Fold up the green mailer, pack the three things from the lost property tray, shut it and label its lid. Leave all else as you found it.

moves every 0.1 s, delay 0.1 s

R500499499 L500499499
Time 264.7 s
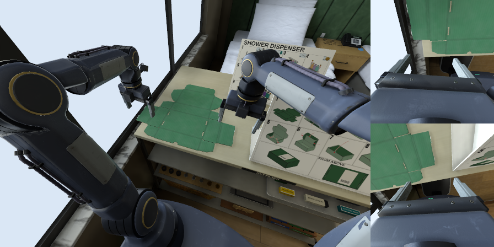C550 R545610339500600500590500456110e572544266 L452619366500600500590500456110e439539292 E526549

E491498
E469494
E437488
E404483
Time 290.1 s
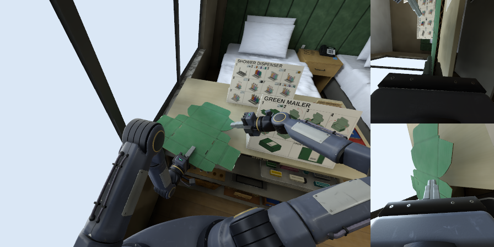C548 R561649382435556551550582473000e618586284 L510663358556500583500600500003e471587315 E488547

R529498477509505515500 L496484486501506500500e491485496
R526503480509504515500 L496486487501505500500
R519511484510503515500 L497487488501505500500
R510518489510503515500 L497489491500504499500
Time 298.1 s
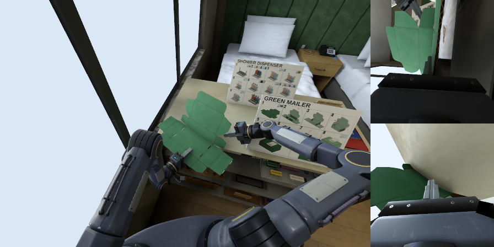C548 R553672385428559536544579458000e618603297 L507684368569500573500600500003e467606321 E488547

R477501493501490510500 L496499489
R478502495501490511500e498533509 L497499491
R479501497501492510500e496531510 L498499493
R482498494502499504500e500510501 L500499497
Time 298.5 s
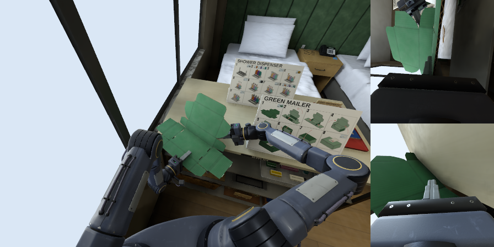C548 R542674383413544523536587467000e617619301 L506684364569500573500600500003e467606321 E488547

R485493491503506497500e505489490 L503499501500499500500
R490491494501508491500 L506499505500497500500
R494495500497506488500 L509500509500496500500
R496498505496504486500 L510499512500495500500
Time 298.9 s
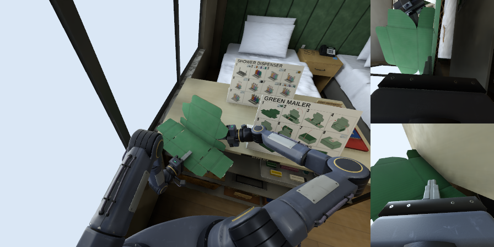C547 R537671381418549529539585465000e617608301 L508684365567500575500600500003e468606321 E488547

R498499506497504485500 L512499513500494500500
R500500506498503485500 L513499513500493500500
R500503506498502486500 L514499513500493500500
R500506507496500486500 L513499513500494500500
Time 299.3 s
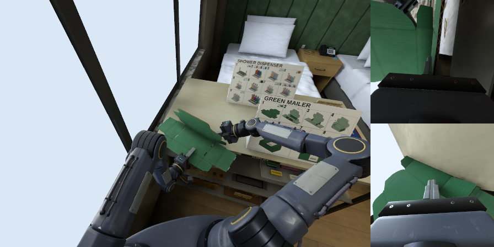C548 R537671384433567531555573459000e609592307 L513684371559500581501600500003e471606320 E488547

R500507507495498485500 L512499512500495501500
R500508505494498484500 L510499510500496500500
R499509502495499485500 L508499507500498500500
R497511498496501485500 L505499504500499500500
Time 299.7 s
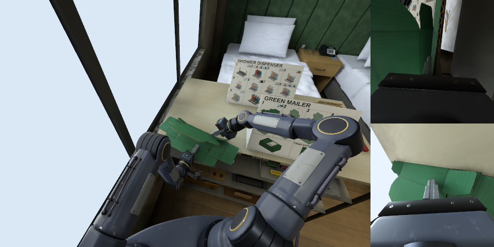C548 R537674388449583525570556456000e596581316 L518684376553500585500600500003e474607319 E488547

R495514495497502487500 L504499502
R494518494498501492500 L503499502500500500500
R494522494498500497500
R495522494
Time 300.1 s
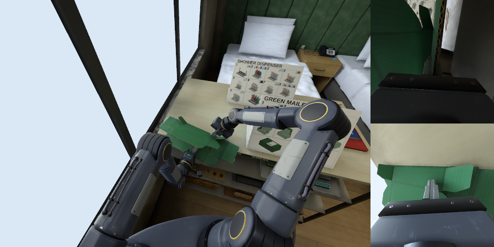C547 R537677388464590525577544453000e587576320 L519684377552500585500600500003e475608320 E488547

hold
hold
hold
hold
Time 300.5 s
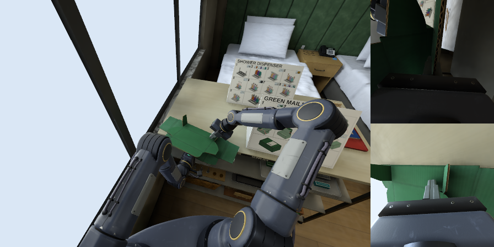C547 R537679387464590523577543453000e587577321 L519684377552500585500600500003e475607320 E488547

hold
hold
hold
R497512499
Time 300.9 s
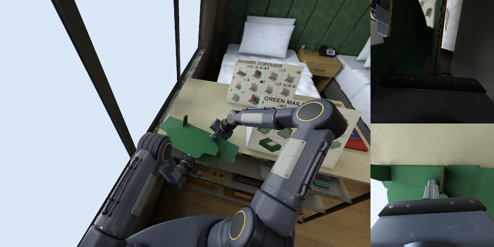C547 R537679387464590523577543453000e587577321 L519684377552500585500600500003e474607320 E488547

R497514499
hold
R497511498499500501500
R497500498500500507500 L501499500500501500500
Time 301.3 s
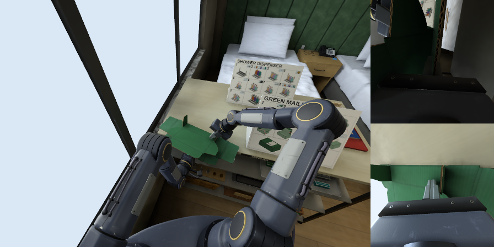C547 R537679387463590523577543453000e587577321 L519684377552500585500600500003e474607320 E488547

R497487496502500512500 L498499498500503500500
R494483492502501513500e527510483 L493499495500505500500
R492484488502502511500 L488499492500506500500
R491487486501503510500 L485499491500507500500
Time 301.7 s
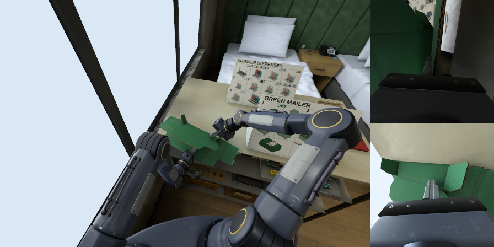C548 R535674385450583526568556453000e595580315 L517684375556500583500600500003e473606319 E488547

R491487486501504510500 L483499490500508500500
R496484489501502512500 L484499491500507500500
R502481493502500514500 L486499493500506500500
R510482499501497515500 L490499494500505500500
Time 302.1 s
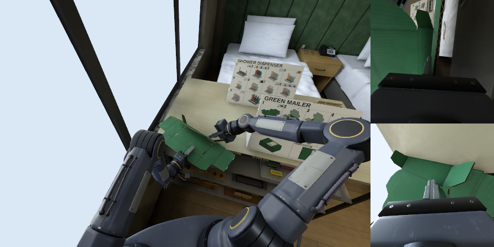C548 R533666380436571530554569452000e607584305 L510684371567500575500600500003e468605321 E488547

R516486504500494514500 L493500496500503500500
R525493508499493511500 L496500498
R532500510500494508500
R535504508503501500500
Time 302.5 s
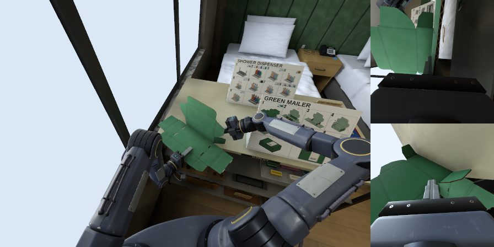C548 R544663383422559523546577456000e614598302 L508684371569500573500600500003e467605321 E488547

R537508504505510493500e509497482
R532519503506514490500 L499499498
R524529504506513490500
R512520503503508493500
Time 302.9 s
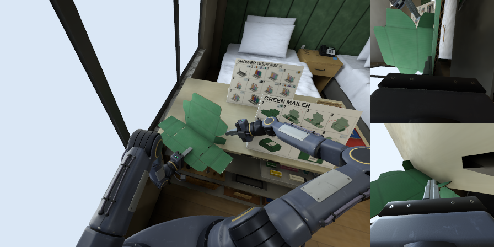C547 R558672386435565540547575454000e617597296 L508684371569501573500600500003e467606321 E488547

R504506500501503497500
hold
hold
R496508493502504496500
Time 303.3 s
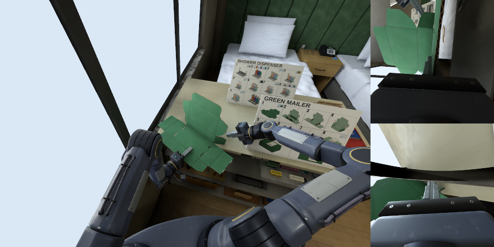C548 R559674386438566542548574454000e617597296 L508684370569500573500600500003e467606321 E488547

R491516485504508493500
R484511477504506495500
R479504471502503498500
R478501472501502499500
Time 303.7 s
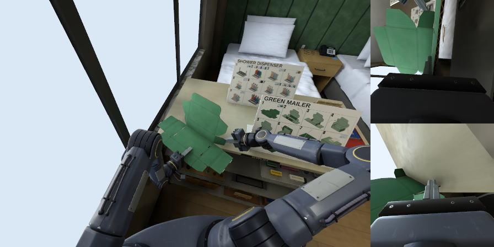C548 R553678377447568550549573453000e616591294 L508684371568501573500600500003e467606321 E488547

R480499478502503498500
R481498484502504496500
R480498487501505493500
R478499492501507490500 L500499500
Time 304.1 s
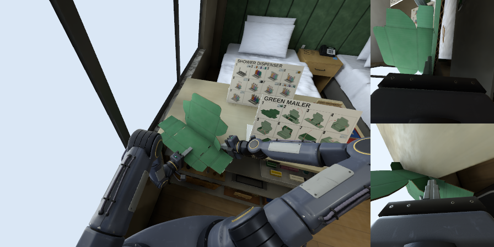C547 R544678370454570555551571452000e609581298 L508684370569501572500600500003e467606321 E488547

R478499498501507488500 L501499501501498500500
R481499505499505486500e439466536 L503499502501497500500
R484500511497503485500e436471531 L506499502500497500500
R488502516495501485500e435477525 L507499503500496500500
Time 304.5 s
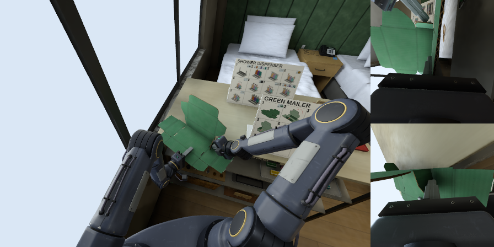C548 R537679372474578557560560447000e584566313 L510684371566500575500600500003e468606321 E488547

R490503519493498485500e430480520 L508499503500496500500
R494503522493497486500e424484516 L510499504500495500500
R497504525493496486500e416491513 L512499505500495500500
R500504528492495485500e413501511 L512499506500495500500
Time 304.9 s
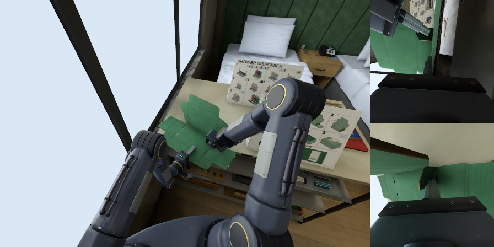C548 R535680380488586550571542444000e561559319 L513684373561500579500600500003e470606320 E488547

R502503529492494485500e418512509 L510499505501495500500
R503501527493494487500 L509499504501495500500
R504501522494495490500 L508499504500496499500
R504501514496497493500 L507499503500497500500
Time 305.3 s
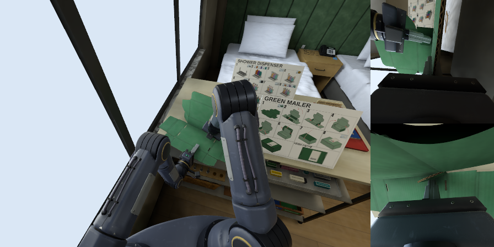C548 R537681393504592538583519447000e524565324 L518684376553500585500600500003e474607319 E488547

R502500506498498497500 L505499501
R493497496502498504500 L502499500
R482495486504499510500 L500499499
R478497482505499512500
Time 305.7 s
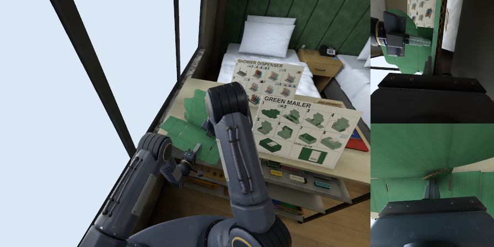C548 R535681393501592539583521449000e524565324 L520684377552500585500600500003e475607319 E488547

R478501482505499511500
R486504488503500507500
R494507495501500503500 L499499499500499500512
R498506499
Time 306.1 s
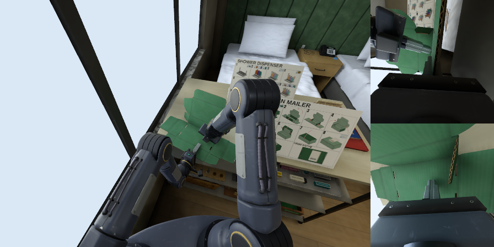C548 R528682387489589544580534451000e541561324 L520684377552500585500600500003e475607319 E488547

hold
R499503499
hold
L489500497
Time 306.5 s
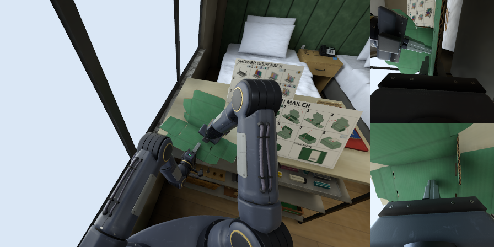C547 R528682387488589544580535451000e542562324 L520684377552500586500600500015e475607319 E488547

L475500495
L468499494
L467499495
L468499501
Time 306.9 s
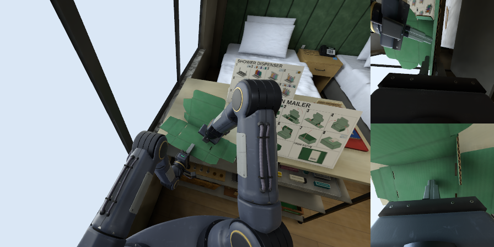C547 R528682387488589544580535451000e542562324 L509684375552501586500600500015e471606320 E488547

L470500507
L479500506
hold
hold
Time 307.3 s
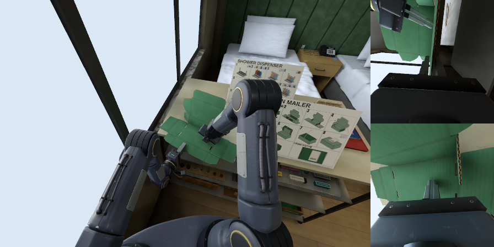C547 R528682387488589544580534451000e542562324 L499684377552500586500600500015e465606322 E488547

L500499499500500499485
hold
hold
hold
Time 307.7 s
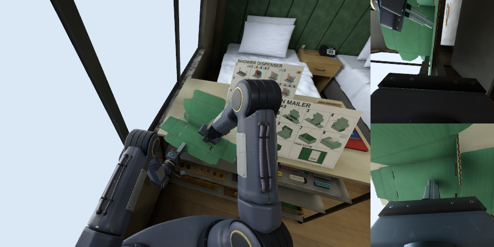C547 R528682387488589544580535451000e542562324 L499684377552500586501600500007e464606322 E488547

hold
hold
L500499499500500501500
L500498499495500504500
L500496499488500507500
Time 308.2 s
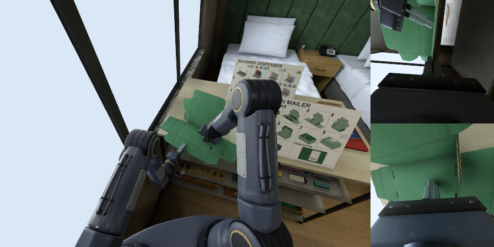C547 R528682387488589544580534451000e542562324 L499684377552500586500600500003e465606322 E488547

L500495500485500509500
L500495500484500509500
L501494500484500510500
L501494500484500510500
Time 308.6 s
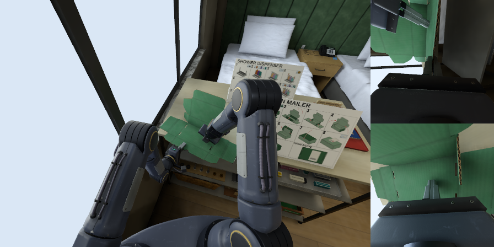C547 R528682387488589544580535451000e542562324 L499683378550525583487597479003e465591318 E488547

L501494501484500509500
L502495501485500509500
L502495502484500509500
L502495502484500510500
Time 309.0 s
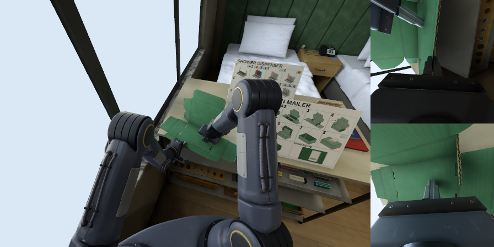C547 R528682387488589544580535451000e542561324 L499681378544555572472584453003e465574310 E488547

L503495502485500509500
L503495502484500509500
L503495503484500509500
L503496503484500509500
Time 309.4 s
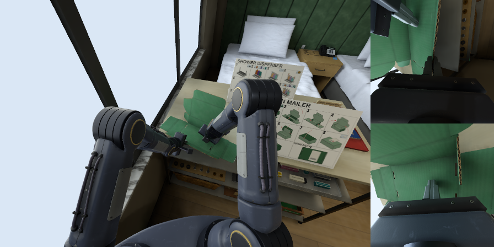C547 R528682387489589544580535451000e542561324 L500680379534577555460564435003e458569309 E488547

L503496504485500509500
L503496504485500509500e495512509
L503497504485499509500e504515509
L504497504485499509500
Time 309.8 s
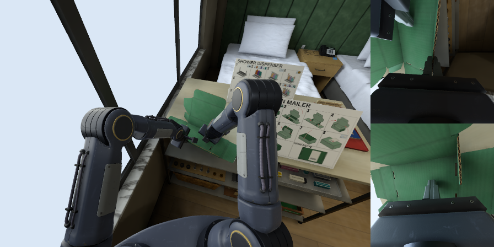C547 R528682388489589544580535451000e542562324 L500678380521592534452540422003e454574312 E488547

L504497504485499509500
R499502498 L504497504485499509500
R501489495499499502500 L504498504484499509500
R503471491499498504500 L504499504485499508500
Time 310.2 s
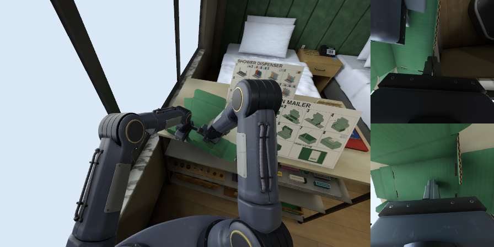C548 R528682387488589544580535451000e543560323 L501678382506599511448512416003e461586317 E488547

R507460486499497508500 L502500501490500506500
R509460480499496511500
R514469473500496512500 L500502498499500501500
R517476466500496512500
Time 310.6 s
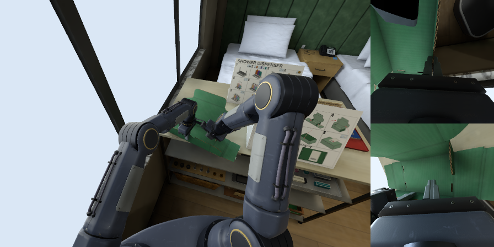C548 R531666380475587543577545455000e560550309 L502677383500600499448499415003e466593319 E488547

R517483462500496512500 L499501499
R514488460500496512500e540498469
R509498458499496513500e533502477
R502509459499495513500e529509488
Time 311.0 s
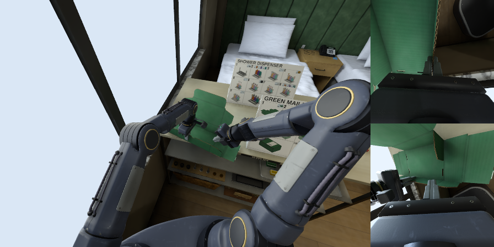C548 R538660366459582541571557458000e575549297 L502678383499600499448499415003e465593319 E488547

R499521467500495512500
R498530478500496511500
R499523488500498508500
hold
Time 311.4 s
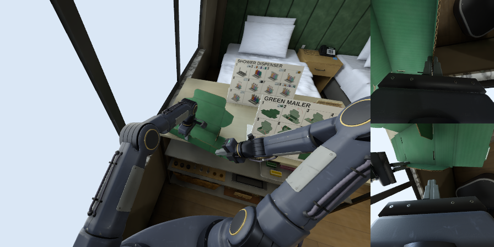C548 R538670351441571537561570462000e591559298 L502678383499600499448499415003e465594319 E488547

R499500498
hold
hold
hold
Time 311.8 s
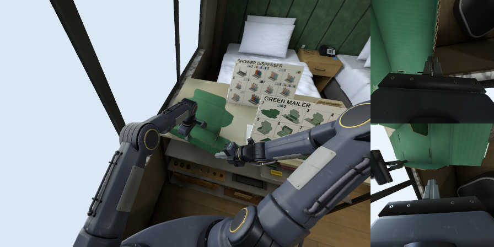C548 R538670351440571537560571463000e591559298 L502678383499600499448499415003e465593319 E488547

hold
R500500499
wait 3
B507497498
B519492493
B530487489
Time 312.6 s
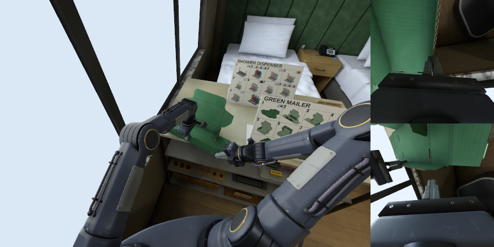C547 R538670352440571537560571463000e592560301 L502677384499600499448499415003e467594322 E488547

B532486488
B523489491
hold
hold
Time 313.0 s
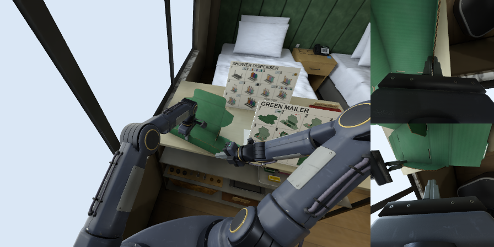C548 R538671350440571537560570462000e591559296 L502678382499600498448497415003e465594317 E488547

hold
hold
R500501502
hold
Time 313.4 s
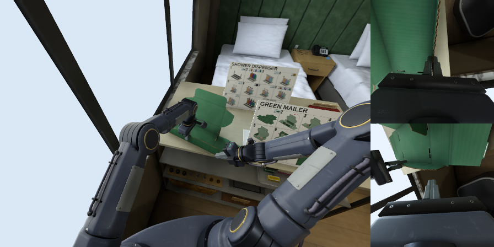C548 R538671351440571537560571463000e591559298 L502678383499600499448499415003e466594319 E488547

hold
R500513502 L499499499500500500500
R502525506500499500500
R505519509
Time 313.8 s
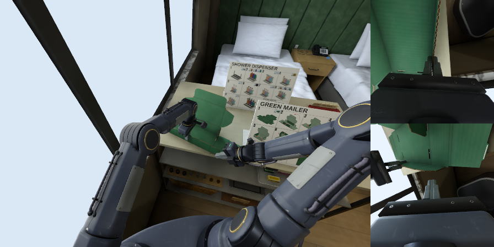C547 R538675352440571537560571463000e595565302 L502678383499600499448499415003e466594319 E488547

R507507511
R510501515
R512499520 L499499498
R508499525499500497500
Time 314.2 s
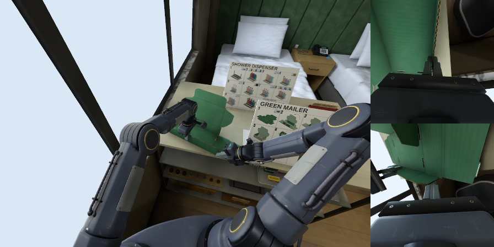C548 R542678358439571536560571463000e593567306 L502678383499600499448499415003e465594319 E488547

R502499528498500495500
R493499527497500493500
R487499524496501492500
R482499519495501491500
